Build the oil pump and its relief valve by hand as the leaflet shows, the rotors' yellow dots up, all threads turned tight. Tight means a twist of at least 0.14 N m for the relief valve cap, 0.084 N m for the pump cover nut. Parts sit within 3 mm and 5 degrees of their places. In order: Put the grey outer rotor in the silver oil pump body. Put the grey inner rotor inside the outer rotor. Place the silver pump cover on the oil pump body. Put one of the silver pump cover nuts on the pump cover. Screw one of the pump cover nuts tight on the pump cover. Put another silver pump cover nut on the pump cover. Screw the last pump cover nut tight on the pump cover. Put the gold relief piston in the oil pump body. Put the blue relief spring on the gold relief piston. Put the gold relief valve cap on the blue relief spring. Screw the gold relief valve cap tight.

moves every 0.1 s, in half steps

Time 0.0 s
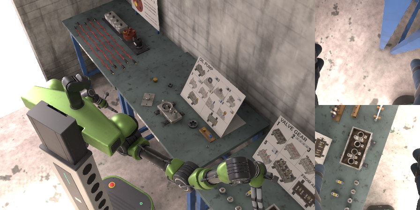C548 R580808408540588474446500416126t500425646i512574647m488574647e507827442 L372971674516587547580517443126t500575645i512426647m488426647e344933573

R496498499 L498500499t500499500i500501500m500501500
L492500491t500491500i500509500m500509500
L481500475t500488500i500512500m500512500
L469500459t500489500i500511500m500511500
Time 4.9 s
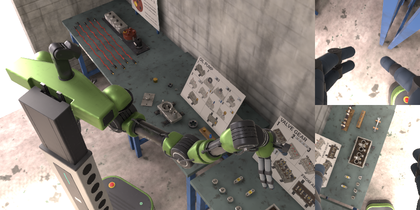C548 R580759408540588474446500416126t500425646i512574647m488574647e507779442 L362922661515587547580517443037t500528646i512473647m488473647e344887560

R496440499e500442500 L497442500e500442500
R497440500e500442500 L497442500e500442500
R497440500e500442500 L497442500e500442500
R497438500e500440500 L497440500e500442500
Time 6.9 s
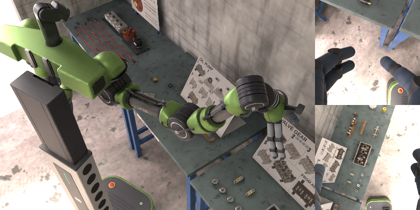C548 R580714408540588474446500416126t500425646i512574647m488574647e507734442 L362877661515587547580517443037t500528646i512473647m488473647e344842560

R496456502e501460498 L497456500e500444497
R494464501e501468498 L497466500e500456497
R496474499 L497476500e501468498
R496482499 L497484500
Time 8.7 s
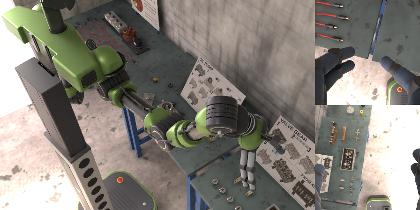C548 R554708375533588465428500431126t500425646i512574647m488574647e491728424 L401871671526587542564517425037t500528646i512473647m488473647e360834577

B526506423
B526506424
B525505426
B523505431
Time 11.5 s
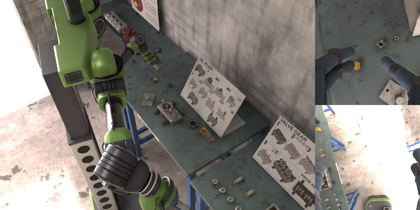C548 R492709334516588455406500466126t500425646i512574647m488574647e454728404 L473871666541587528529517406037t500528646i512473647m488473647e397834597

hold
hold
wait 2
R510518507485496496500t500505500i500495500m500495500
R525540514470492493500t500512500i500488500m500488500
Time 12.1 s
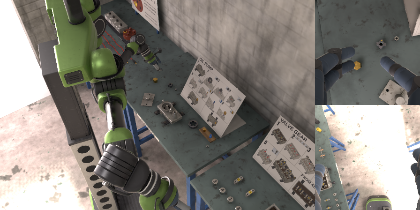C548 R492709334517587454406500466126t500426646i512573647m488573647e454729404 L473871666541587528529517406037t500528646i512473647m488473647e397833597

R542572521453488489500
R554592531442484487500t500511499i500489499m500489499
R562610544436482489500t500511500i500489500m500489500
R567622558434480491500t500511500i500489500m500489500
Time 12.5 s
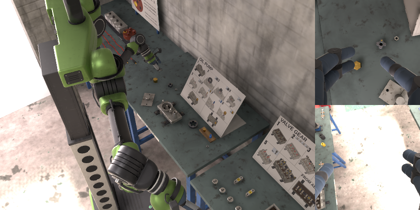C548 R499719336524573436408496461103t500439646i512559647m488559647e458757407 L472871666541587528529517406037t500528646i512473647m488473647e397834597

R566628572432482494500t500512500i500488500m500488500
R563630585431482498500t500511500i500489500m500489500
R558630596430486503500t500502500i500498500m500498500
R552628604432488507500t500510500i500492500m500492500
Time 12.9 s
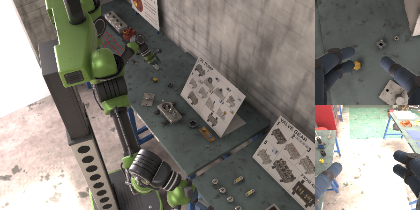C548 R511741348534541415413481455076t500453646i512546647m488546647e462792423 L473871666541587528529517406037t500528646i512473647m488473647e397834597

R544624614438490513500t500501500i500499500m500499500
R540618620446492519500t500510499i500492499m500492499
R536610628457494527500t500501500i500499500m500499500
R533606632465494533500t500508499i500494500m500494500
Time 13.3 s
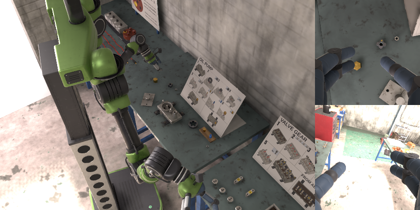C548 R519760365536516408417460461064t500459645i512541646m488541646e460817449 L473871667541587528529517406037t500528646i512473647m488473647e397834597

R529598637469494537500t500498500i500501500m500501500
R527596640471492538500
R523588645471490541500
R522584647471488541500
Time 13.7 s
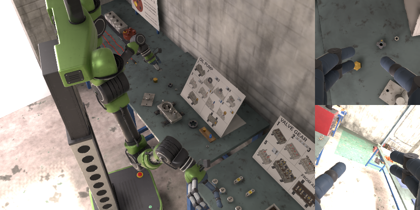C548 R524775387537508407429438466066t500458645i512541646m488541646e455828472 L473871667541587528529517406037t500528646i512473647m488473647e397834597

R522580650472486544500t500499500
R521576651472484544500
R521574651473482545500
R520570653473478545500
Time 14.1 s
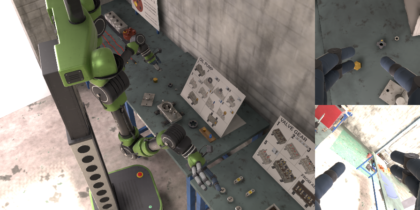C548 R527786407542504409446421472067t500457645i512542646m488542646e444833489 L473871667541587528529517406037t500528646i512473647m488473647e397834597

R523568652473472545500
R523566652473468545500
R521566651472460544500
R521564651472454544500
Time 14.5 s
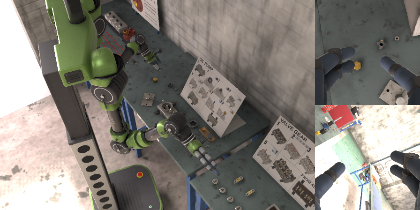C548 R532797432554503416471407478067t500457645i512542646m488542646e431834496 L473872667541587528529517406037t500528646i512473647m488473647e397834597

R519562647473448542500
R520558643473444540500
R519556634474440538500
R518556629473436535500
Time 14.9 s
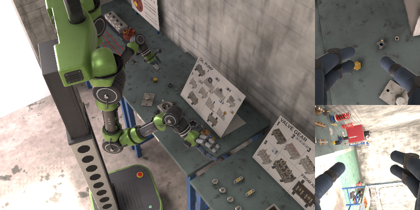C548 R536808458576506436501400491067t500457645i512542646m488542646e421833496 L472872667541587528529517406037t500528646i512473647m488473647e397834597

R516554625473434532500
R514552621472432531500
R513550615470430527500
R512552614469430524500
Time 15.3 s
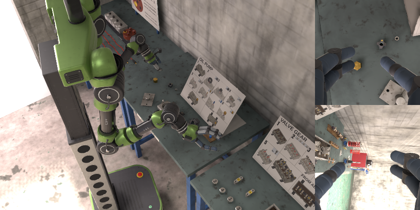C548 R539817478593514465518402510067t500457645i512542646m488542646e415832495 L473872667541587528529517406037t500528646i512473647m488473647e397834597

R513554615470428520500
R511556618468430516500
R510560623468430513500
R506564628466430509500
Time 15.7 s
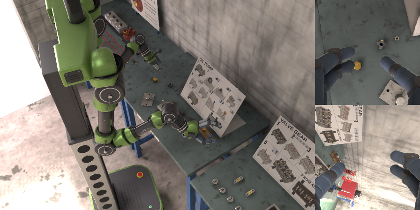C548 R542826498598520499519408534067t500457645i512542646m488542646e412831492 L472872667541587528529517406037t500528646i512473647m488473647e397834597

R506568632464434505500
R502572637464436501500
R498578639465440496500
R493582642468444493500
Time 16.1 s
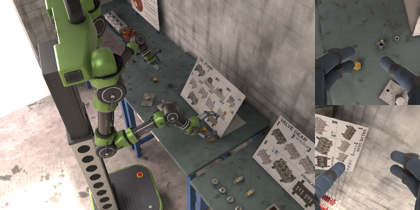C548 R543837519593524528505417556067t500457645i512542646m488542646e412831489 L473872667541587528529517406037t500528646i512473647m488473647e397834597

R487586640468450489500
R480590640470454487500
R472594634471460486500
R465596629470462487500
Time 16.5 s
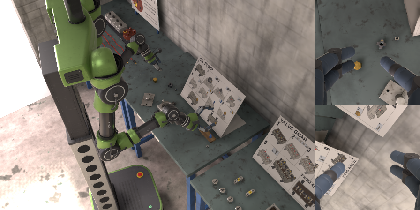C548 R541851542585525546484428568067t500457645i512542646m488542646e416831486 L473872667541587528529517406037t500528646i512473647m488473647e397834597

R457596620465464496500
R451594611458466509500
R444592598450470523500
R439590587445472533500
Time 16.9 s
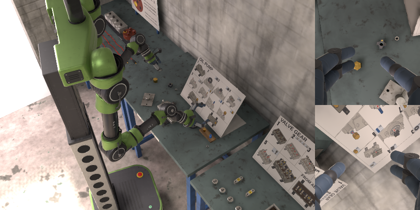C548 R534866560575537554472443577067t500457645i512542646m488542646e423832486 L473872667541587528529517406037t500528646i512473647m488473647e397834597

R433588572443472539500
R427586560440470543500
R422584547442470544500
R419582534443470545500
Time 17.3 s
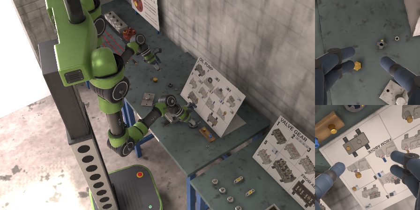C548 R524879570559564549470461587067t500457645i512542646m488542646e431834493 L473872667541587528529517406037t500528646i512473647m488473647e397834597

R424572521449472541500
R433560512457476537500
R454540505471484526500
hold
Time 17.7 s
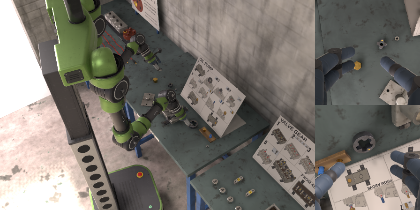C548 R512891573536586535464478591067t500457645i512542646m488542646e436833500 L472872667541587528529517406037t500528646i512473647m488473647e397834597

hold
hold
hold
hold
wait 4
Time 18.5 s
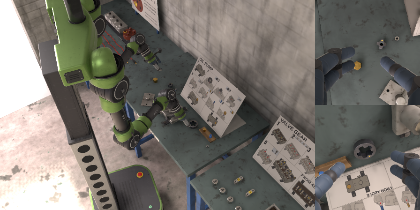C548 R510893574532589532462481591067t500457645i512542646m488542646e437833501 L472872667541587528529517406037t500528646i512473647m488473647e397834597

R498498496
hold
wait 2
R511510506491500508500
R522520514480500520500
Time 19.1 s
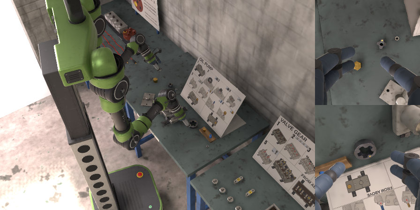C548 R510894573531590531463481591067t500457645i512542646m488542646e437833501 L472872667541587528529517406037t500528646i512473647m488473647e397834597

R539532525468500533500
R550538530459502541500
R552546531459502541500
R545550527461502538500
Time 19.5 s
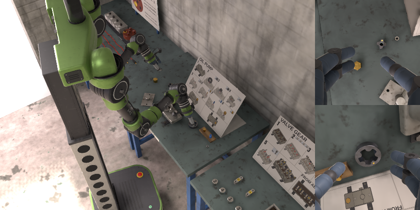C548 R517900577514598513466492594067t500457645i512542646m488542646e451829519 L473872667541587528529517406037t500528646i512473647m488473647e397834597

R530554517471500528500
R517554508481500518500
R506548499
R500538497
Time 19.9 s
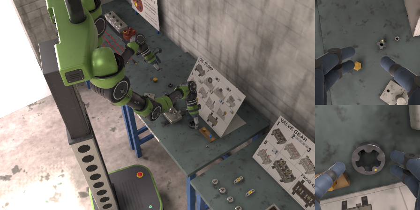C548 R521909580501600500466500594067t500457645i512542646m488542646e464820534 L473872667541587528529517406037t500528646i512473647m488473647e397834597

R498524496
hold
hold
hold
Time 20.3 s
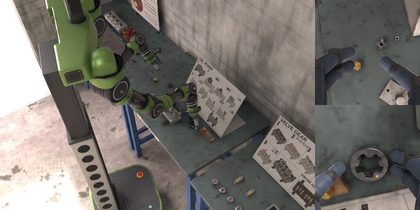C548 R521912580500600500466500594067t500457645i512542646m488542646e466818536 L472872667541587528529517406037t500528646i512473647m488473647e397834597

hold
R500500500t500504500i500496500m500496500
R500500500500502500500t500505500i500495500m500495500
Rt500505500i500495500m500495500
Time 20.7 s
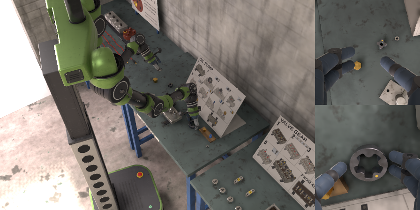C548 R521912580500600500467500594061t500461645i512538646m488538646e466818536 L472872667541587528529517406037t500528646i512473647m488473647e397834597

R500498500500500500500t500505500i500495500m500495500
Rt500505500i500495500m500495500
Rt500505500i500495500m500495500
Rt500505500i500495500m500495500
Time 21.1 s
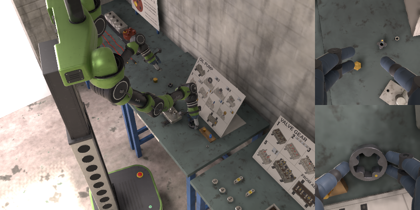C548 R521912580500600500467500594051t500465646i512534647m488533646e466818537 L472872667541587528529517406037t500528646i512473647m488473647e397834597

Rt500499500i500500501m500495500
Rt500501500i500499500m500499500
Rt500506499i500495499m500497499
Rt500513497i500491498m500493498
Rt500515497i500490498m500490498
Ri500490498
R500496497i500489498m500490498
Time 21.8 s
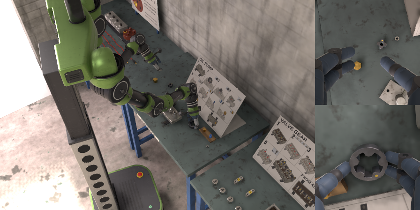C548 R521912580500600500467500594048t500467645i512533646m488532646e466818537 L472872667541587528529517406037t500528646i512473647m488473647e397834597

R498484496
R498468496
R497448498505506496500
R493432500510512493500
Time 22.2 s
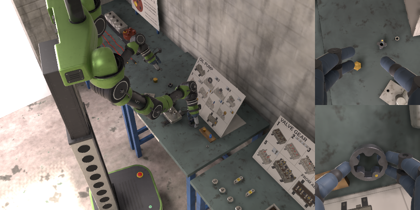C548 R521907580501600501468499595048t500467645i512533647m488532646e465819534 L473872667541587528529517406037t500528646i512473647m488473647e397834597

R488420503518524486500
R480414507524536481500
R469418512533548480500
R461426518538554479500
